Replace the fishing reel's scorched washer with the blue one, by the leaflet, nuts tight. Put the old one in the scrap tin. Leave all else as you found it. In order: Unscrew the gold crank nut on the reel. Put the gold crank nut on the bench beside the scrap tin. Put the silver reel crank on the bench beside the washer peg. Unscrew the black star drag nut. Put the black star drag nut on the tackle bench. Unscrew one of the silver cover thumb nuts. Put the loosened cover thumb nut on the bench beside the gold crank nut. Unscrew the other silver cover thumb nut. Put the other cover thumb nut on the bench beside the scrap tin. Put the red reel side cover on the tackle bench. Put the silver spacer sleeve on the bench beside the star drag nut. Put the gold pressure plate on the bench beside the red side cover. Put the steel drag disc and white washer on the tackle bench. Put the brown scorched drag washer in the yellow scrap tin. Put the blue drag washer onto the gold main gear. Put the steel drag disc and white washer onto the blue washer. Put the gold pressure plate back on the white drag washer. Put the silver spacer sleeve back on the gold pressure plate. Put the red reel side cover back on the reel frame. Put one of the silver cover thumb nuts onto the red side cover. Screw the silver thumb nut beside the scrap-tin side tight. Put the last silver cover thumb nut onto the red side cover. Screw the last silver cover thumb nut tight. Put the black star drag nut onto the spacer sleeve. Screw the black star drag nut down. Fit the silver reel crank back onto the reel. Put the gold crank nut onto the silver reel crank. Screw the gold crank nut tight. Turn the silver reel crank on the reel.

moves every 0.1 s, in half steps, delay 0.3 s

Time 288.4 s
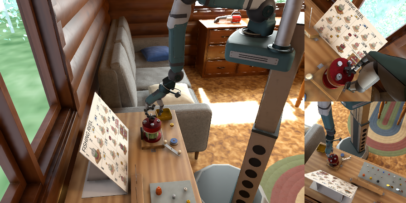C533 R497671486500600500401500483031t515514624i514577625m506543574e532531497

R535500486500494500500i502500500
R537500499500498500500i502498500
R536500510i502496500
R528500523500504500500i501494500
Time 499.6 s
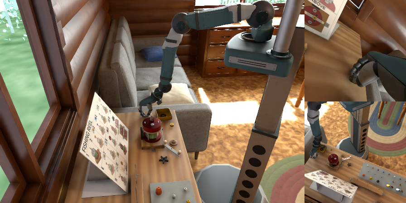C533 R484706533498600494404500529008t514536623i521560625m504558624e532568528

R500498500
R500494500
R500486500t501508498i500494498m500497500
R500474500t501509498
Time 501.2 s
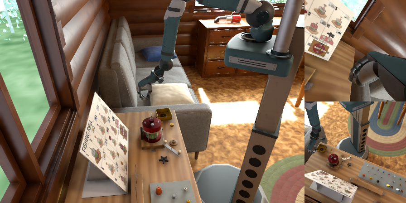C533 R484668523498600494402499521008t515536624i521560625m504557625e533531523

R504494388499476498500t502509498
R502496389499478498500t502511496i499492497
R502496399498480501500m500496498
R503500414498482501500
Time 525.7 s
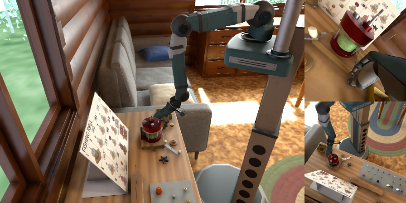C533 R507706502499600502400499493015t514526624i515567626m506544575e530566507

Rt501506500i501494500
Rt500505500i501493500
Rt500505500
Rt500505499i501493498m500500499
Rt501509497i502489496m500500497
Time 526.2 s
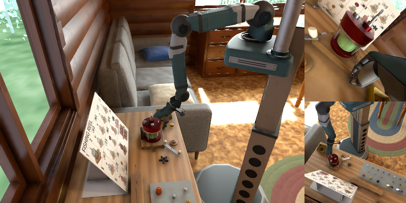C533 R507706502499600502400499493008t515531625i515563626m506544574e530566507

Rt501510496i502488495
Rt501511496m500500497
Rt502512496i502489496m500500497
Rm500500497
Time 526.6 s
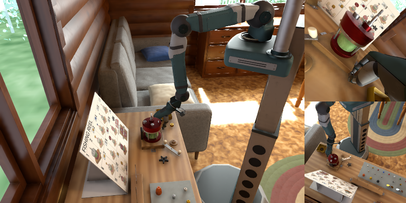C533 R507706502499600502400499493003t515533625i516560626m506544573e530566507

Rm500500497
Rm500500497
Rm500500497
R500498500
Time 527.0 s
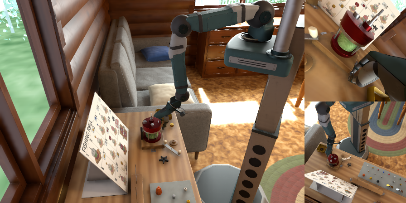C533 R507706502499600502400499493002t515534624i517559625m506544569e530566507

R500494500m500500497
R500486500t501510497i500490497
R500476500t501506499i500494499m500501498
R500454500t501505499i500495499
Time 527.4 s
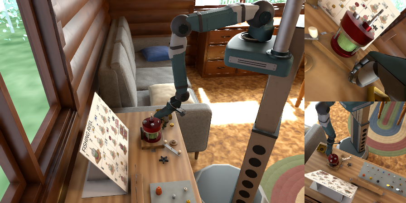C533 R507706502499600502400499493002t515534624i517559625m506544566e530566507

R498430501t501505499m500500501
R500410500
R500400500t501506498i501493498
R500396500t501508497i501492497m500500499
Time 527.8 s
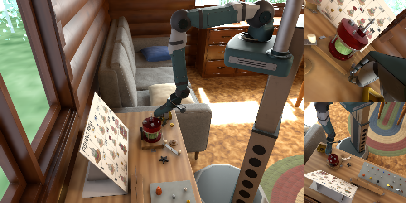C533 R507699502499600502400499493004t515534624i516560626m506545563e529560507

R500400500t501509497i502491497
R499416488502496499500t501510497i502490497
R496438475502490499500t501511496i502489496
R491462453504482499500t501512497i501488496m500501499
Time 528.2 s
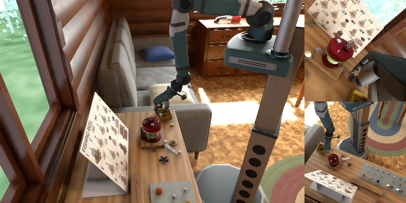C533 R507678502499600502400499493003t516534624i516559625m506544564e530541507

R487478434506474501500t501508498i501492497
R484490424508470501500t500504499i500496499
R486496424507472502500m500499501
R492508441506478501500i501495499m500499502
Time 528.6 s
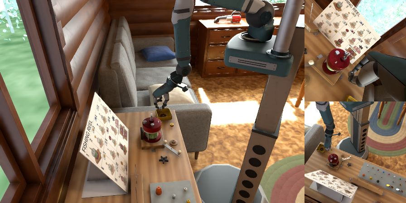C533 R506667496499600504401500483003t516534624i516559625m506545563e534527503

R495522461503486500500
R498534481
R499536493
R502526499
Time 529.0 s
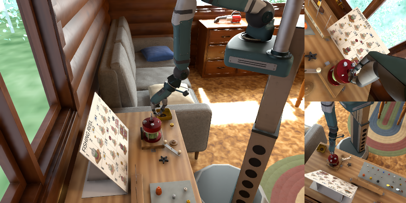C533 R503667483497600509406500466004t515534624i516560626m507544564e536526493

R502510499
hold
hold
hold
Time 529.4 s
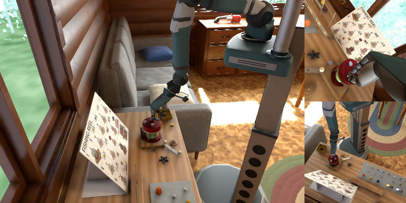C533 R503673481497600509406500465004t515534624i516560626m507544564e534532491

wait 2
R501502502501496502500
R502502503504494502500
R502504503
R501504502
